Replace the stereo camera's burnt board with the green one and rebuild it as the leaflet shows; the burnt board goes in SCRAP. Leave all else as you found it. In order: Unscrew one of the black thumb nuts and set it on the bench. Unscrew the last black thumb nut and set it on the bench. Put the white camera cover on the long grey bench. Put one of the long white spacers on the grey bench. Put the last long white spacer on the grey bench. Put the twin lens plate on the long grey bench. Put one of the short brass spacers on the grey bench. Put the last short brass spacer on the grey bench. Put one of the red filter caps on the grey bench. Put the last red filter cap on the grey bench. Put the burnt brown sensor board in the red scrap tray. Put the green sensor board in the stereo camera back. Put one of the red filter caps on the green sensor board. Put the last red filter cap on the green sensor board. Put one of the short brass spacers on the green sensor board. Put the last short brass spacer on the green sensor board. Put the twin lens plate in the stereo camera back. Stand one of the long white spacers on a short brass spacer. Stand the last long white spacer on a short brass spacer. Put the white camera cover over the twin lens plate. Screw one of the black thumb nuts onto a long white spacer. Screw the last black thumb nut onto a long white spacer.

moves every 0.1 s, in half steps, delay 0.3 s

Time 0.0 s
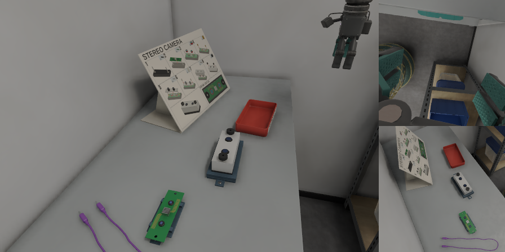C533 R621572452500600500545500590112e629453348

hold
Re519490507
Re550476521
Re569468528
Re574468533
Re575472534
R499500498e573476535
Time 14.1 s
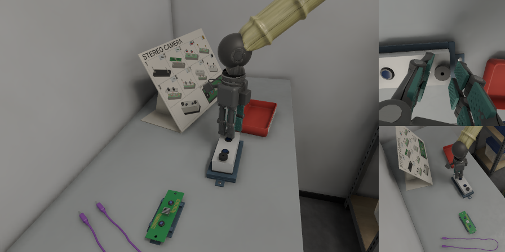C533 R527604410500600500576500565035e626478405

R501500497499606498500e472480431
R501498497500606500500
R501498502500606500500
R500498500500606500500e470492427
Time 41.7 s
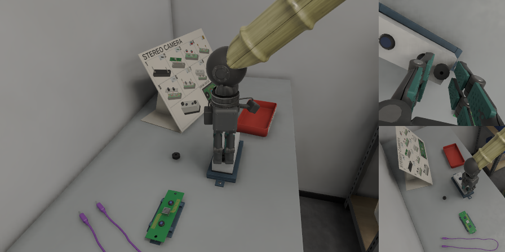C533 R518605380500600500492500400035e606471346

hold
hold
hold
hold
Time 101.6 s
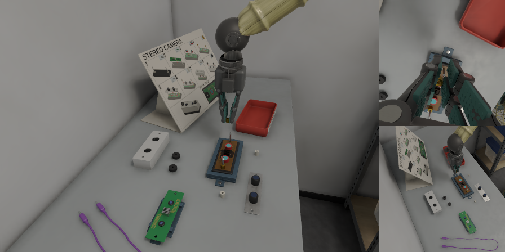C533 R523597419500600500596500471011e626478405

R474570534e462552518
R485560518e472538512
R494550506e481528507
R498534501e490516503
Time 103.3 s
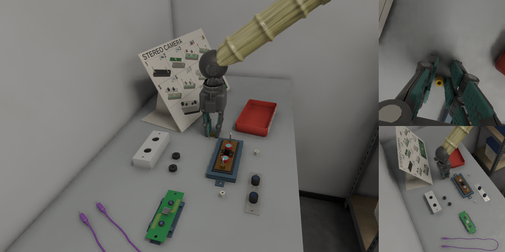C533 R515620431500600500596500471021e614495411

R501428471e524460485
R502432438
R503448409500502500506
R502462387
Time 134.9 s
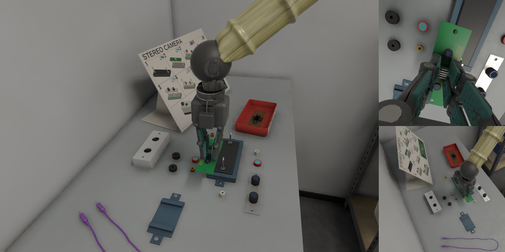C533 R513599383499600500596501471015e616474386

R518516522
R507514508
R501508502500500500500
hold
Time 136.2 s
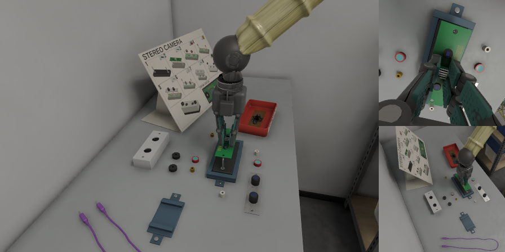C533 R522602395500600500596500471015e620473391

R500506500
R502506499
R502508499
R500508500
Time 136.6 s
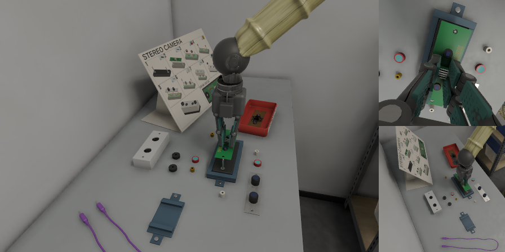C533 R522604395500600500596500471015e620474392

R499510498
R499510498
R500510500
R500508500
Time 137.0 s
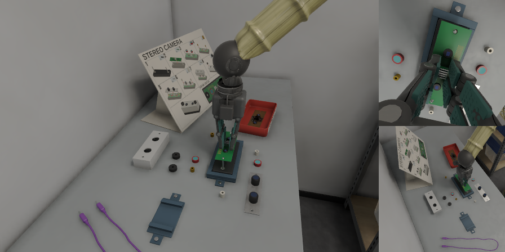C533 R522605395500600500596500471015e619475392

R500508500
R500510500
R502510499
R501510497
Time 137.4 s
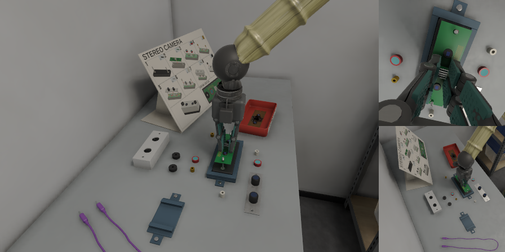C533 R522608395500600500596500471015e618476392

R499510498
R500510500
R500510500
R500510500
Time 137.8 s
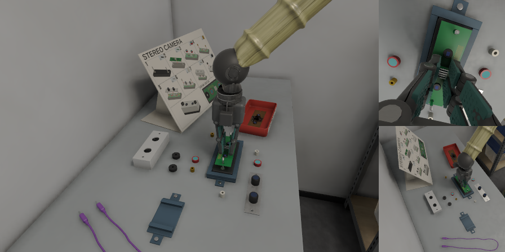C533 R522610395500600500596500471015e616477392

R499510498
R501508497
R502504499
hold
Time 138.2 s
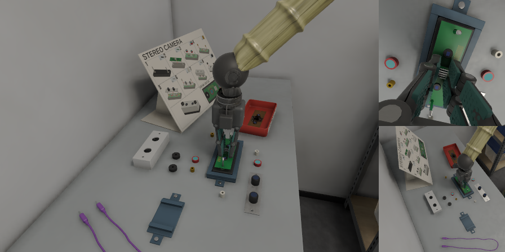C533 R522612395500600500596500471015e615478392

hold
hold
R500500500500500500510
hold
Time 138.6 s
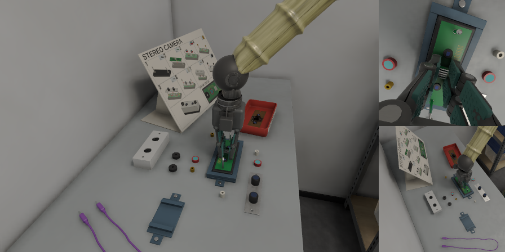C533 R522613395500600500596500471015e615478392

hold
hold
R499494498
R499484498
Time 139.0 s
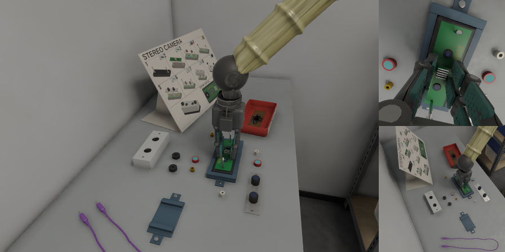C533 R522613395500600500596500471025e615478392

R495468499e512492504
R486452499
R464456503
R439474504
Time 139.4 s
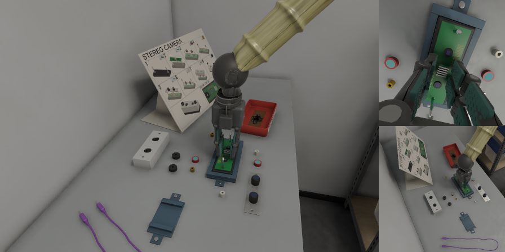C533 R522610394500600500596500471025e617477392

R425500503500500500509
R425518503e447550497
R438524502e453548500
R454526502e463540497
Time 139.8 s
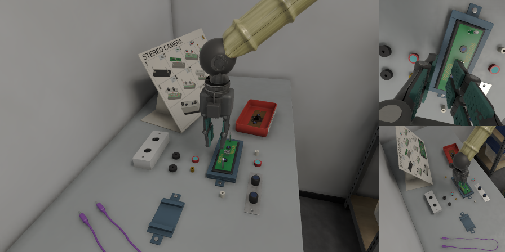C533 R510604395500600500596500471028e611480390

R472522500e473528498
R487518501
R496512500
hold
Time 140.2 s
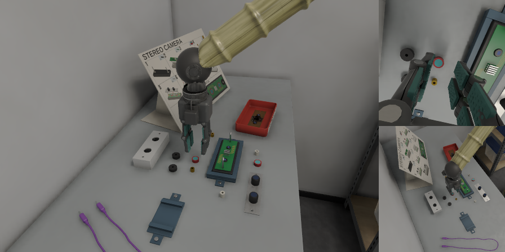C533 R499609395500600500596500471034e603489390

hold
R502498499
hold
hold
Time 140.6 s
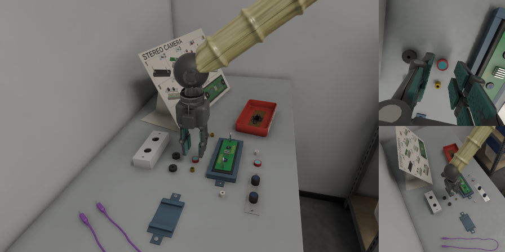C533 R499611395500600500596500471034e602490390

R500510500
R500522500
R500534500
R500536500
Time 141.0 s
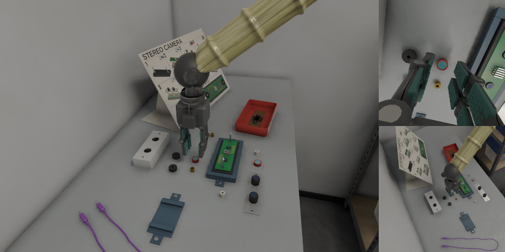C533 R499612395500600500596500471034e602490390

R502530499
R502518499
hold
R500500500
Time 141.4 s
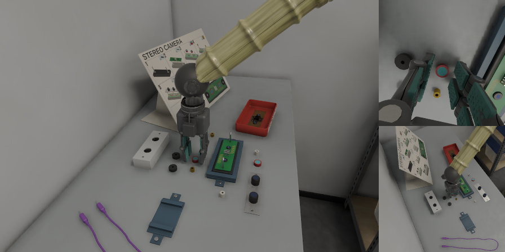C533 R499619396500600500596500471034e599494390

R499500498500500500482
hold
hold
hold
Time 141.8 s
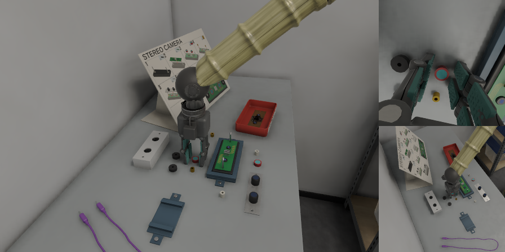C533 R499620396500600500596500471034e599494390

R500500500500500500496
hold
hold
hold
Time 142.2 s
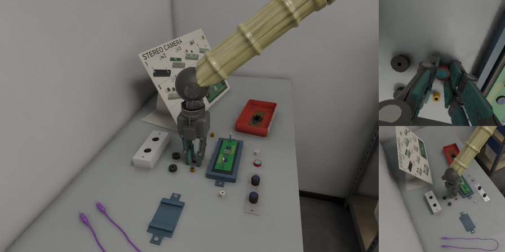C533 R499620396500600500596500471018e599494390

R506486499
R513472494e517480501
R531450486e533458501
R549436480e548440494
R559428478e558432491
R563436476e558436491
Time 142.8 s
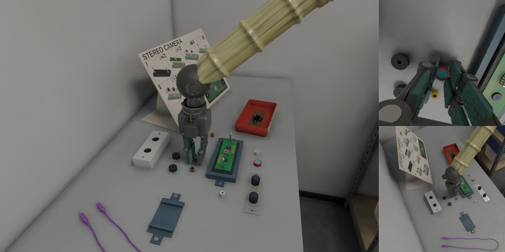C533 R501616395500600500596500471018e603489390

R558456476e550448493
R549480480
R532512487
R517536494
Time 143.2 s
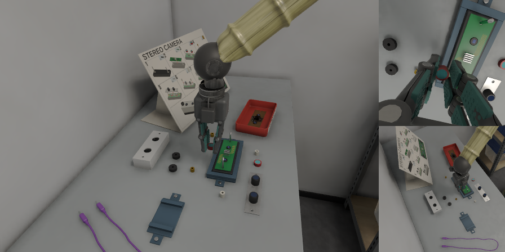C533 R514602390499600500596501471018e616475388

R506538499
R502524499
R501510497
hold
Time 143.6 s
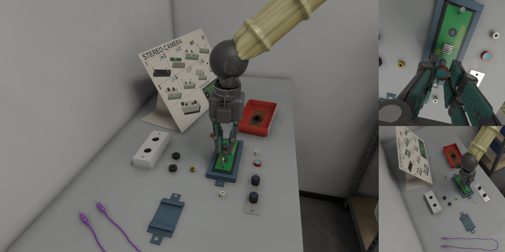C533 R520605388500600500596500471018e616474387

hold
hold
R500510500
R500520500
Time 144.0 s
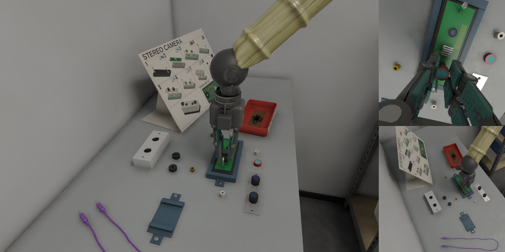C533 R520608387500600500596500471018e615475387

R499522498
R501518497e492510507
R502514499
R501512502
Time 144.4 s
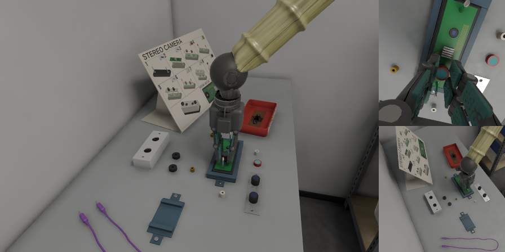C533 R520611387500600500596500471018e614476387

R500506500
hold
hold
hold
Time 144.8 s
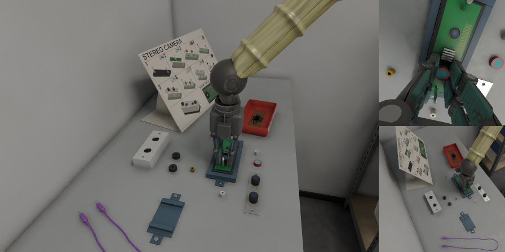C533 R520613387500600500596500471018e613478388

R500500500500500500510
hold
hold
hold
R500498500
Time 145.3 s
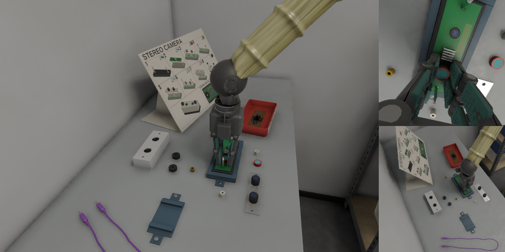C533 R520613387500600500596500471022e613478388

R500488500
R502476499
R511458498
R526450501
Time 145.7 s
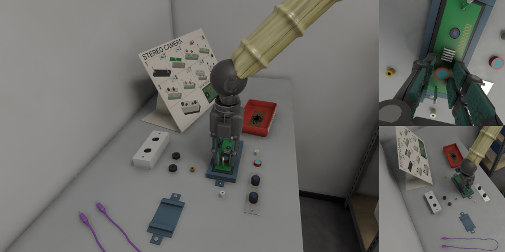C533 R520613387500600500596500471028e613477388

R551462504e549464508
R571488506500500500506e552468513
R577508507e544474511
R571520506e536480509
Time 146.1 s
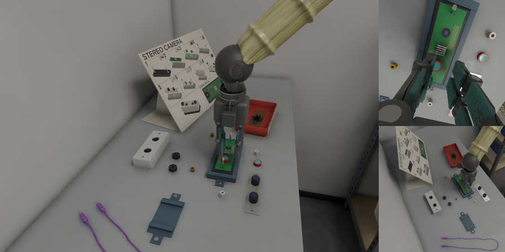C533 R526604388500600500596500471028e621470388

R556524504
R539524502
R520522502
R509516499
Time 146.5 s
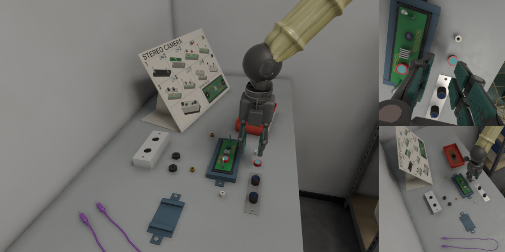C533 R541607389499600500596501471034e629466390

R502508499
hold
hold
R500510500
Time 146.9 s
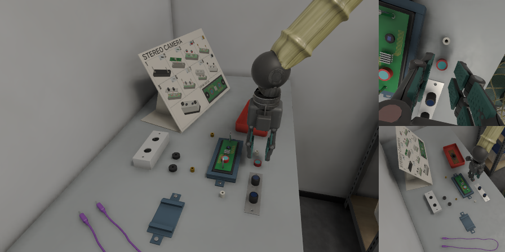C533 R544611390500600500596501471034e629466390

R500522500
R500534500
R500538500
R500530500e484516508
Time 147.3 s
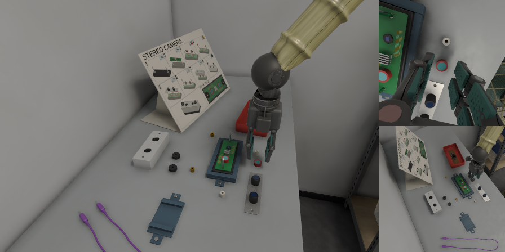C533 R544613390500600500596500471034e627467390

R500518500
R500506500
hold
R500500500500500500481
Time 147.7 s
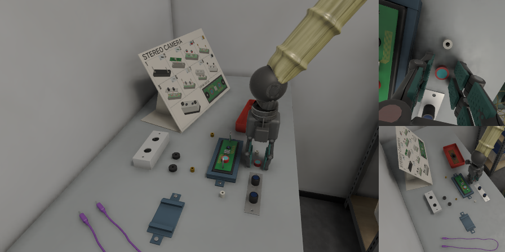C533 R544620390500600500596500471034e623470391

R500500500
hold
hold
hold
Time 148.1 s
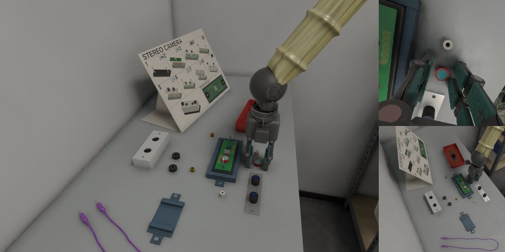C533 R544620390500600500596500471019e623470391

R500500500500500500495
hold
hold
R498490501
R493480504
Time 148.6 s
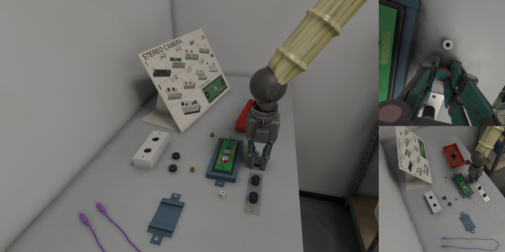C533 R544620390500600500596500471018e623470391

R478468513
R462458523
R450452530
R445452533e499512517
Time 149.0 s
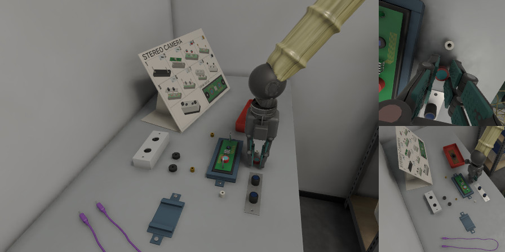C533 R542616391500600500596500471019e625470391

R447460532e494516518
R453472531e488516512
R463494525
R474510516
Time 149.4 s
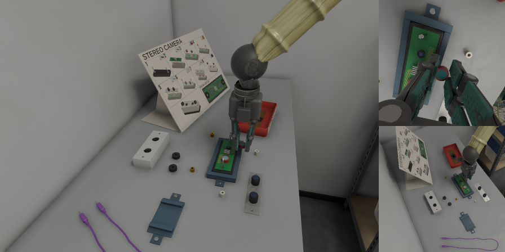C533 R531606398500600500596500471019e624472395

R486516508
R497514502
hold
hold
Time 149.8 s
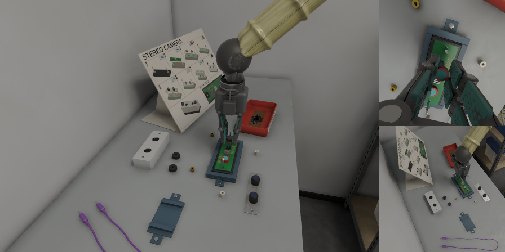C533 R525607402500600500596500471018e621476396

R500500500
hold
R500502500
R502510499
R502520499
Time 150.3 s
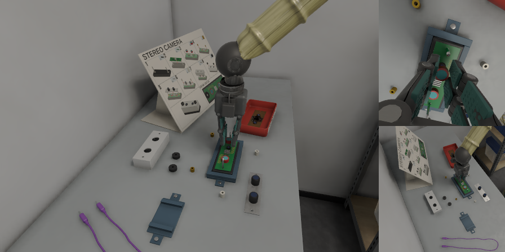C533 R525608402500600500596500471018e620476396

R500522500
R500520500
R499514498
R499510498
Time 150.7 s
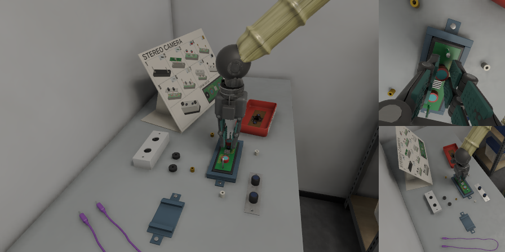C533 R525610402500600500596500471018e619477396

hold
R502502499
hold
hold
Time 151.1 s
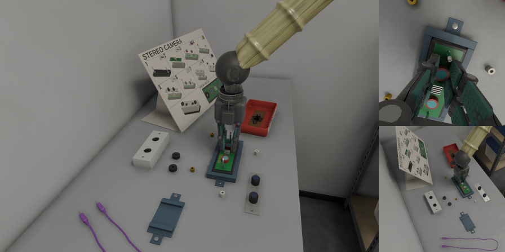C533 R524613402500600500596500471018e618478396

R500500500500500500510
hold
hold
hold
